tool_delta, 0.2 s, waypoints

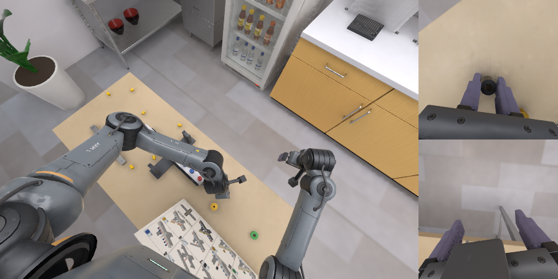R 351 723 173, 9 98 19, 90 0 -44, 94. L 75 810 79, 25 97 1, 6 0 -100, 28. Base. Head 26 69. Camera 1687, 0 93 36, 100 0 0

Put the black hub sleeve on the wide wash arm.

R500500500 L500500499500500500472 B500500500
